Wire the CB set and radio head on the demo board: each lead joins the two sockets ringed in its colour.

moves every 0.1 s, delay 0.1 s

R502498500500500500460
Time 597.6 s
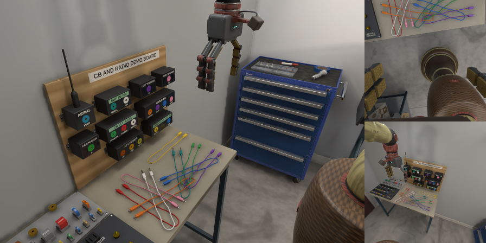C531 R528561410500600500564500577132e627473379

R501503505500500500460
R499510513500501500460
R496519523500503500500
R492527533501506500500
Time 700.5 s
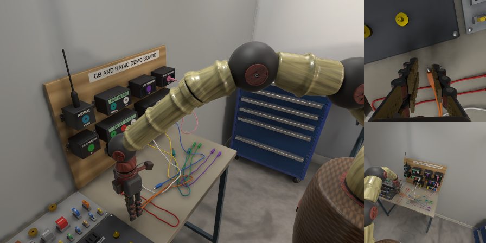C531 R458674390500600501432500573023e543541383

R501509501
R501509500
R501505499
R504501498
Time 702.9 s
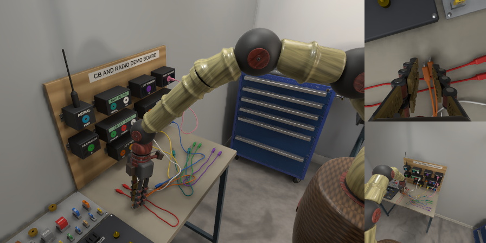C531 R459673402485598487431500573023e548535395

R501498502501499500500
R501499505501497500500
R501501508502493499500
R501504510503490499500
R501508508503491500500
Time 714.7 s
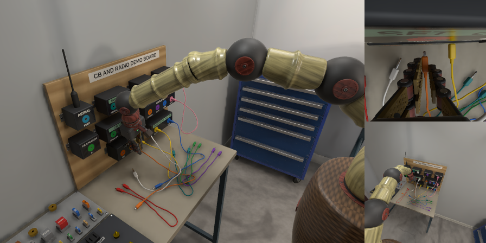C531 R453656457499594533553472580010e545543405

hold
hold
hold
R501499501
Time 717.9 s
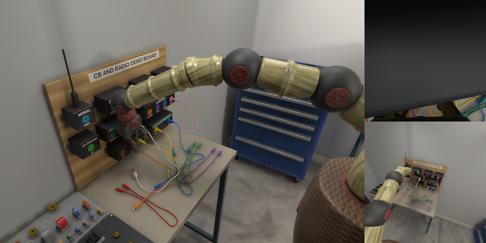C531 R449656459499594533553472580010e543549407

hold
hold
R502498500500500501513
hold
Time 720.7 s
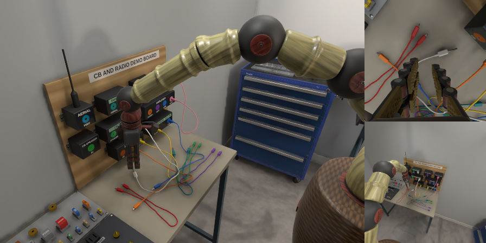C531 R454651422491600504467493594023e550529397

R508529457489459505500
R513536468492469505500
R516537480495481504500
R515532490497491502500
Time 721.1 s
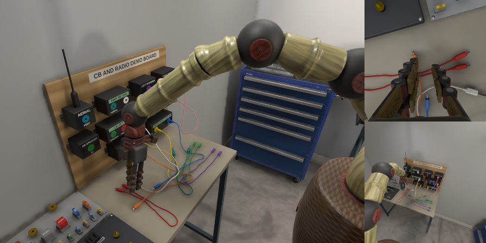C531 R457663406488599488426500567023e549533396

R511523497
R505511500
Re494505502
R501498500500500501500
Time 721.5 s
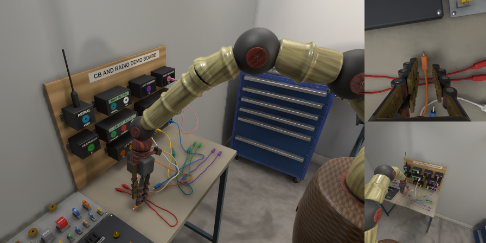C531 R461673405488598485423500564023e548536397

hold
R502498500
hold
R501501500500500499500
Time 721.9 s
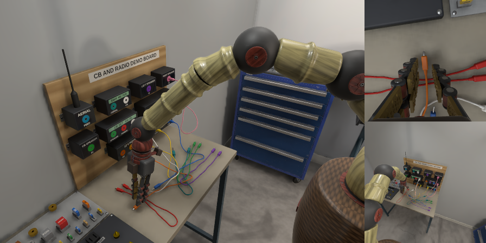C531 R460672405488598485423500563023e548535397

R501505500500499498500
R501509500500499498500
R502512500500499498500
R503511500500499498500
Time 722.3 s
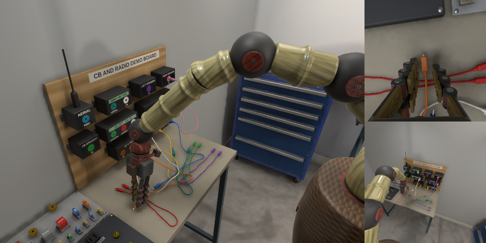C531 R460675405490598485422502563023e546538397

R502507500
hold
hold
hold
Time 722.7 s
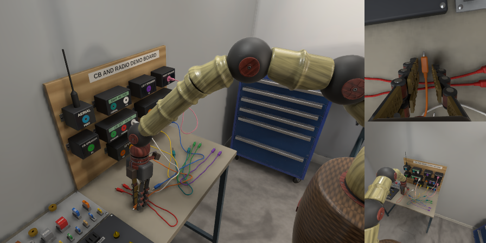C531 R460678405492599485422503562023e545541397

hold
R502499500500500500477
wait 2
R502499500500500501500
hold
R500499501
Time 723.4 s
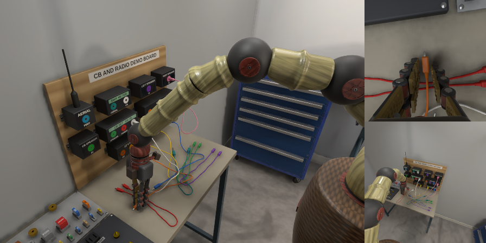C531 R461678404492599485422503562014e545541397

hold
hold
hold
hold
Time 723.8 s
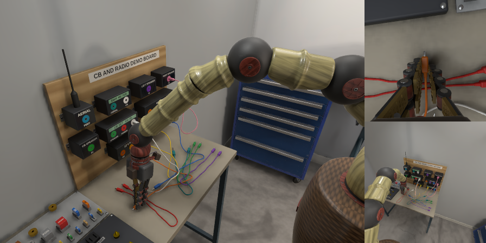C531 R460679405491598485422503562010e545541397

hold
hold
R502489501
R503478504
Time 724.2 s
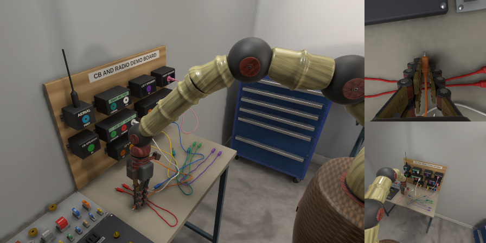C531 R461678405491598485422503562010e545540397

R508464511
R515457520500502500500
R522452531501510499500
R527454538501518498500
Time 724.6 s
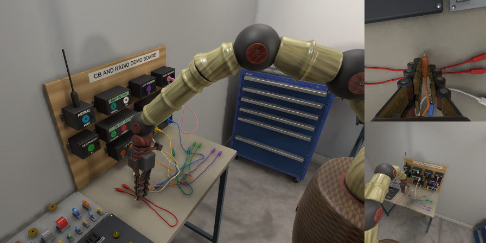C531 R464665410490598486423502564010e552528400

R530458543502527498500
R530462546503533498500
R529465548503537498500
R527468550502537499500
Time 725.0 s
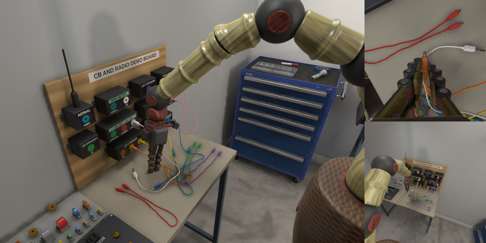C531 R476648428488599493454501589010e564514405

R525470553502537500500
R522471555502538501500
R516473557502538502500
R510475559502537503500
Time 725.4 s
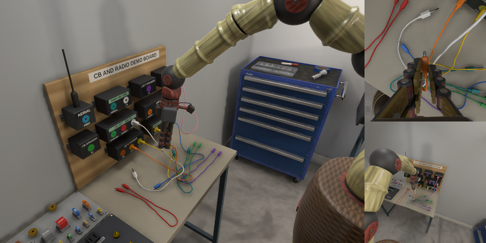C531 R485637450485599502505499600010e573507411

R499478561501534504500
R490481561501531504500
R480485555501522503500
R474490545501512502500
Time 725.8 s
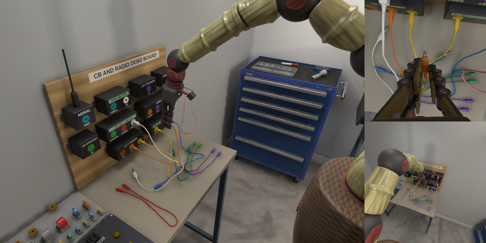C531 R483629474483598510549500587010e573511419

R475494531
R481496519
R491497509501500501500
hold
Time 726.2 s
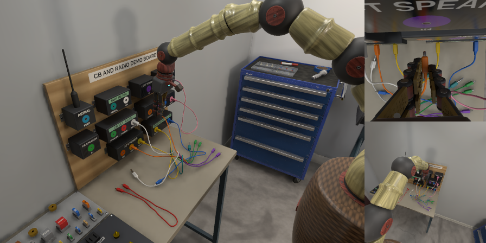C531 R473627486483598511555500584010e568519424

R502498500
hold
hold
hold
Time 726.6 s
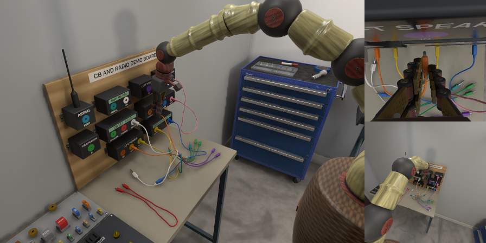C531 R473627486482598512555500584010e568519424

R501499500
R501499500
hold
hold
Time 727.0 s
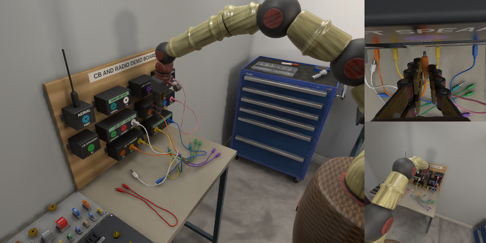C531 R473628486483598512555500584010e567519425

hold
hold
hold
hold
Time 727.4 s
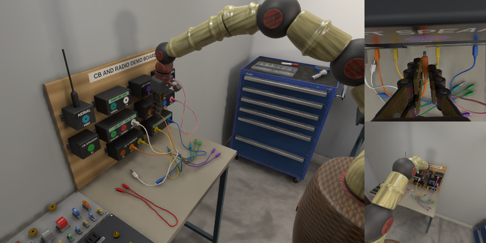C531 R473628486483598512555500584010e567519424

hold
hold
R500498500
R499497501
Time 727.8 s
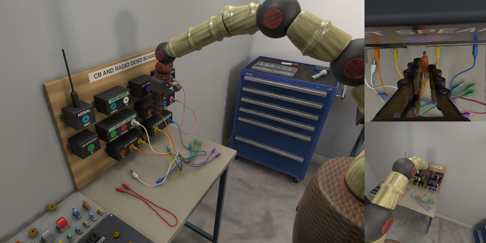C531 R473628486483598512555500584010e567520425

R497497503
R495498505501501501500
R494498506501501502500
R493497505501500502500
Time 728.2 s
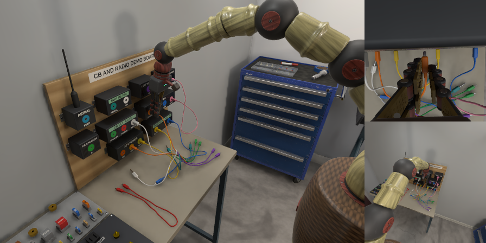C531 R471627488482598512555500583010e566522425

R492496507502500503500
R489496508
R487495509502500503500
R487495510
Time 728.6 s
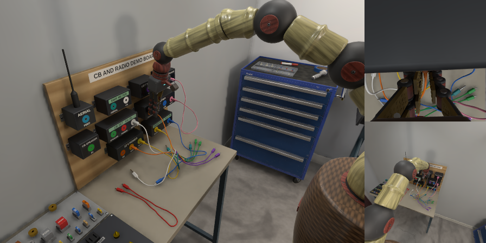C531 R469627488482598513556500583010e565524426

R486495510502500504500
R485495511503500505500
hold
hold
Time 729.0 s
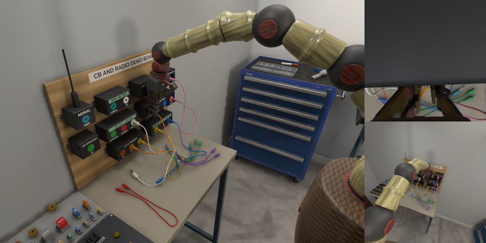C531 R469627489482598512555500584010e563527427

hold
hold
hold
hold
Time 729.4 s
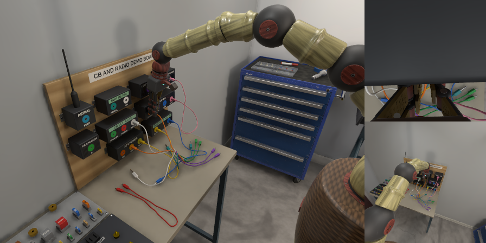C531 R469627489482598512555500584010e563527427

hold
hold
R489495508502500504500
R493496505502500503500
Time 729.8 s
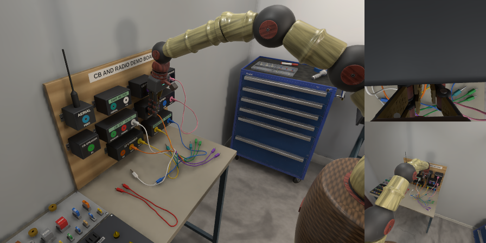C531 R469627489482598512555500584010e563527427

R498497502501500501500
R502497499
R503497499500501501500
hold
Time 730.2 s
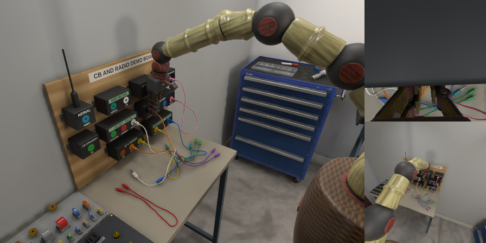C531 R469627489482598512555499584010e565524426

R503497499500500500500
hold
R503497499500500500513
hold
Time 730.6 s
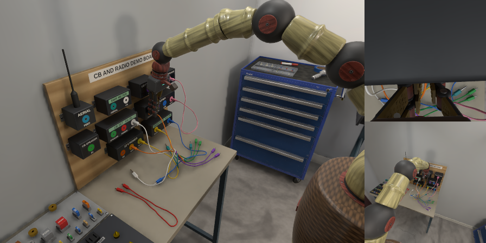C531 R469627489482598512555500583010e565523426

hold
hold
hold
hold
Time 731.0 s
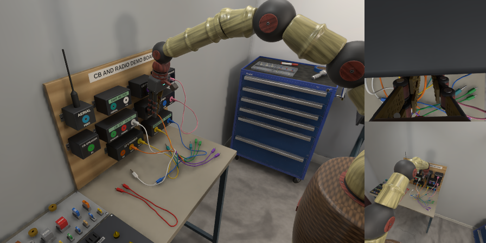C531 R469627488482598512555500583023e565522425

hold
R501499500
hold
hold
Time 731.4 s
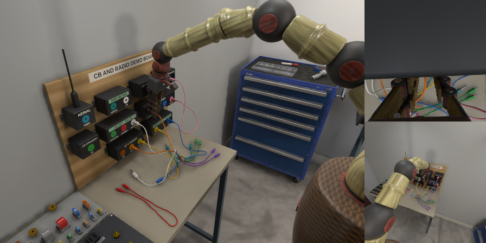C531 R469627488482598512555500583023e565523426

hold
hold
hold
R503497500
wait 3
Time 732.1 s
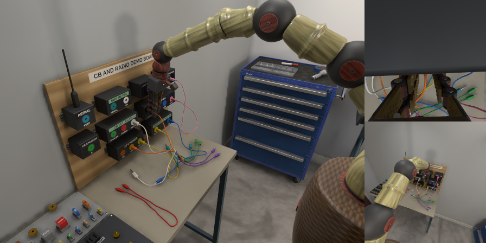C531 R470627488482598512555500583023e566522425

hold
R502489495
R501480487
R497470475
R493467464
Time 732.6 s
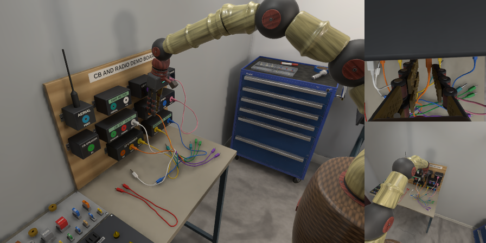C531 R469622485482598512555500583023e566520424

R486464453
R483466446500501499500
R483471441501503498500
R483475440501505497500
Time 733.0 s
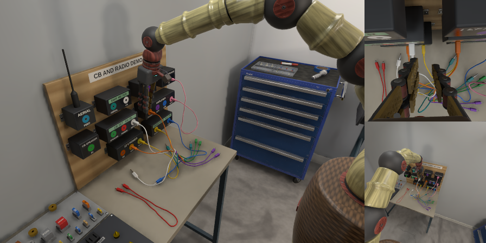C531 R462608462483598514557498582023e567510410

R484481438501506496500
R483487437502506496500
R484498436502506496500
R485509437502506497500
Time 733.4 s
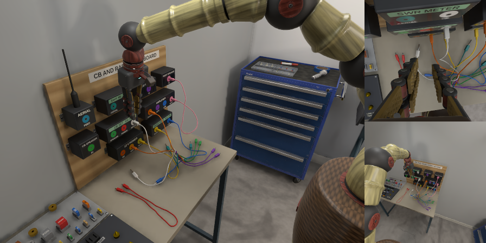C531 R455603436490598518563492577023e561510397

R488527446502506497500
R490544459502505497500
R493557480502505497500
R496563497502506497500
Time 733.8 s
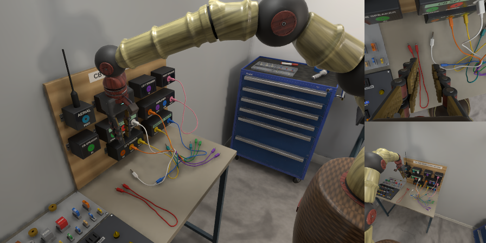C531 R450616419495598522568487572023e555516389

R500565512502506497500
R503564520502506498500
R504561526503505498500
R504558529503504499500
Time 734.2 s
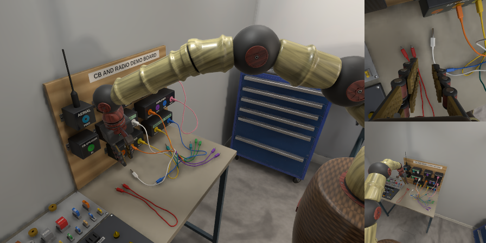C531 R449646425503597525574481565023e543537392

R503553530
R504546529501501500500
R504534523
R504524516
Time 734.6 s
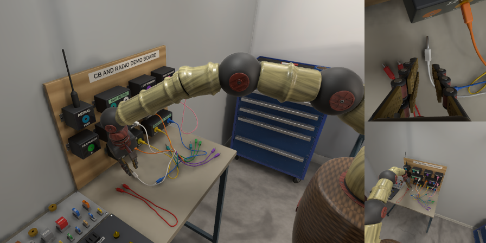C531 R450667436505596527575478562023e539553398

R502510508
R502503502500500501500
hold
hold
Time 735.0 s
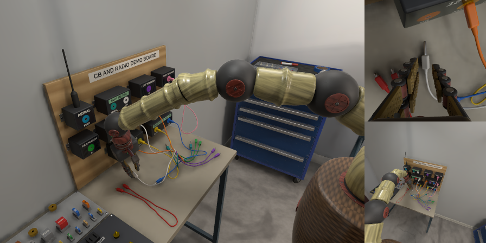C531 R450670438504596527575479562023e539555399

R502500501501500499500
R502502500501500498500
R502507500502500495500
R503509501503500494500
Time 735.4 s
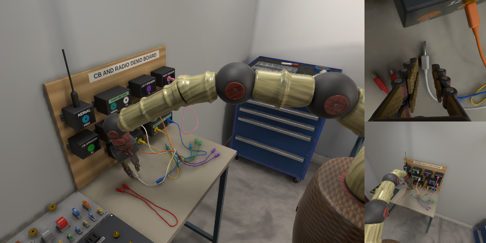C531 R450671439508596528575476562023e538559398

R504511501503500495500
R505510502
R505507502
R504504502
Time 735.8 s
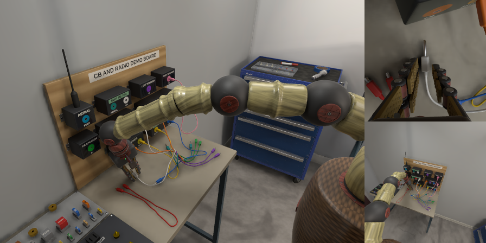C531 R451677439512594531573470561023e536565398

hold
R502499500
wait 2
R502499500500500500477
hold
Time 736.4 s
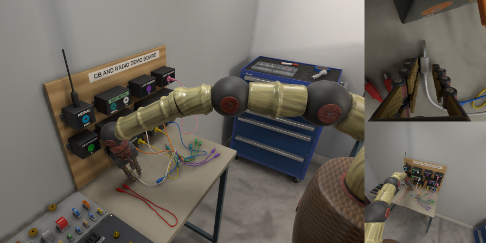C531 R451677439512594531573471561023e536566398

hold
hold
hold
hold
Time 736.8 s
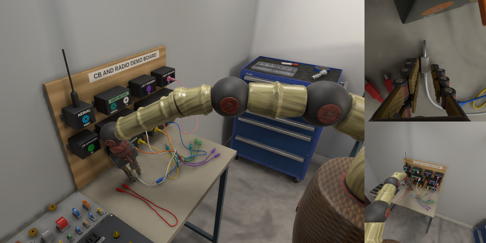C531 R451677439512594531573471561017e536566398

hold
hold
hold
hold
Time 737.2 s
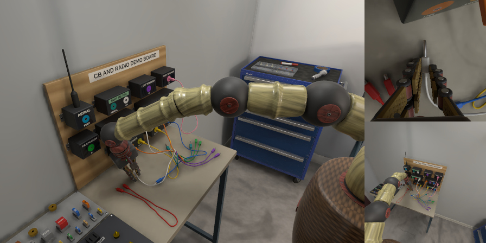C531 R451678440512594531573471561013e536566398

hold
hold
R501489498
R501480496
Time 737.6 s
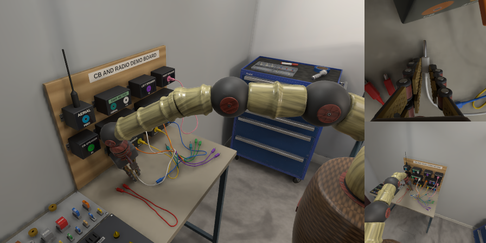C531 R451677440512594531573471561012e536566398

R502466494499499501500
R506458494497497502500
R511447495494494504500
R516443497491491505500
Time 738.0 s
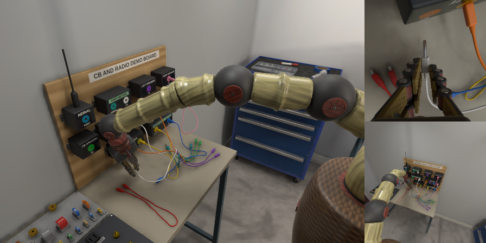C531 R451664437509595529572474564012e541548397

R519439500490489507500
R521438503490488507500
R522438505490488507500
R521439507490489507500
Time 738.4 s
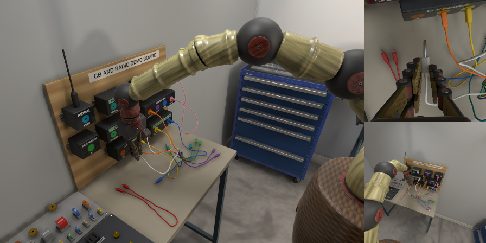C531 R459640437495598517563490577012e556521400

R519439511493492505500
R517438516496496502500
R512439520
R505443525
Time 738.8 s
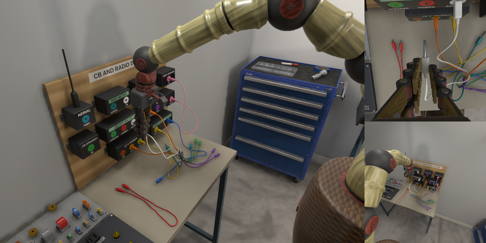C531 R465618441488599508555500583012e566509402

R494454528
R485467529
R481483524
R483492517
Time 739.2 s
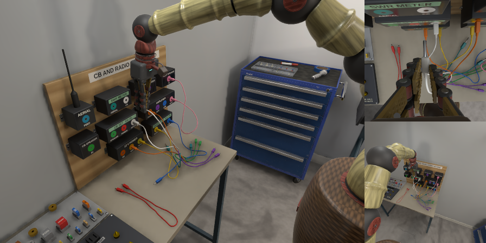C531 R463600451489599507555500583012e567509407

R491497508
hold
hold
hold
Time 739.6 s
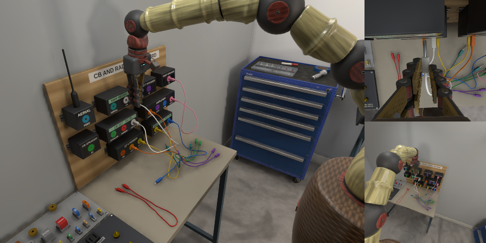C531 R458598456489599508555500583012e563513409

hold
hold
hold
hold
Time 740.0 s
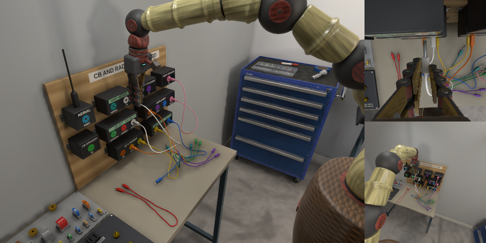C531 R458598456489599508555500583012e563514409

R501498499
R499498500500499501500
R496499502
R494499504500499500500
